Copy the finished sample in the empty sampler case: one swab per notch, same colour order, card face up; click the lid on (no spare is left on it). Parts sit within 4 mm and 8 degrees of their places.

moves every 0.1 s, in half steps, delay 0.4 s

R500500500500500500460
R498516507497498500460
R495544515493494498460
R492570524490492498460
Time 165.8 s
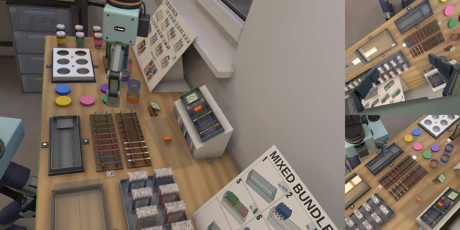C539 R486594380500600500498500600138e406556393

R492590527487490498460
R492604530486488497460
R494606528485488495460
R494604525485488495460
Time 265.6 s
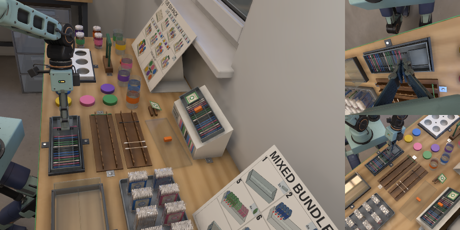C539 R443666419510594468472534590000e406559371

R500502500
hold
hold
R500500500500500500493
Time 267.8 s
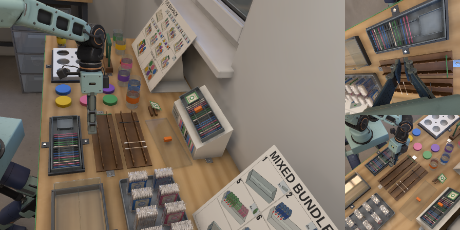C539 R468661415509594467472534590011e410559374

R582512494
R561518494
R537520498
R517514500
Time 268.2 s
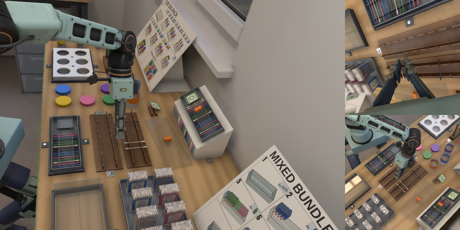C539 R489661413509594468472534590011e426566374

hold
hold
hold
R503512494
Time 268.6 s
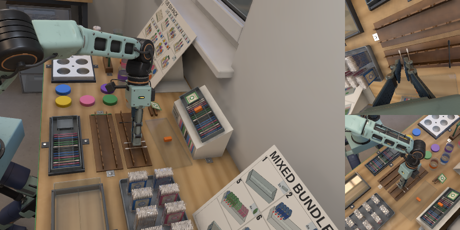C539 R501664412509594467472534590011e437573373

R505524487
R503522489
R500512494
hold
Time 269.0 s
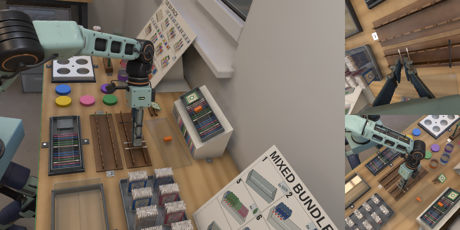C539 R501665412510594468472534590011e437573373

R500502500
R501500501500500500489
hold
R500500500
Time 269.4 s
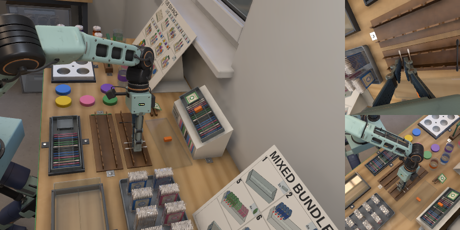C539 R502669410510594468472534590011e438574372

hold
R500498500
R500484500
R497470500
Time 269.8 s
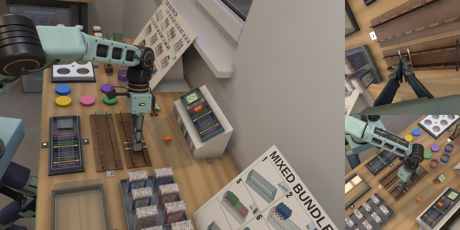C539 R502669410510594468472534590001e439574372

R486470502
R472478505
R446486510
R423494515
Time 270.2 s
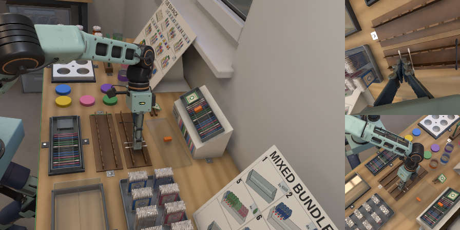C539 R502666410510594468472534590000e438574372

R408498516
R401500517
R398498520
R398498520
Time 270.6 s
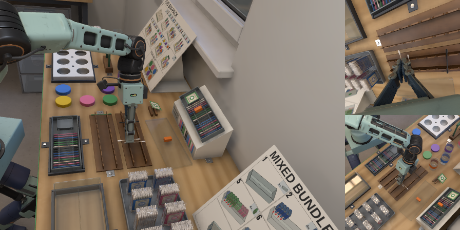C539 R493662412511594468472534590000e432569372

R399500519
R399502519e452488490
R403504517e479500473
R413508516e494504473
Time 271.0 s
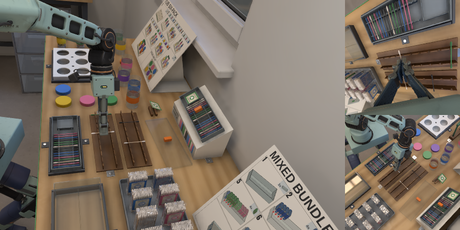C539 R471662416511594467472535590000e416561376

R437516513e500502489
R460518507
R482512504
hold
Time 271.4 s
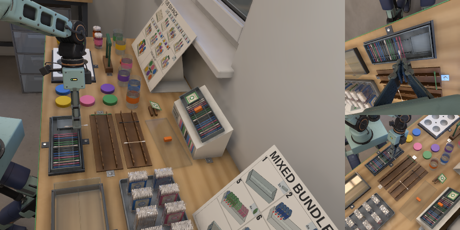C539 R450663420511594467472535590000e405558375

hold
hold
R504506490
R508512482
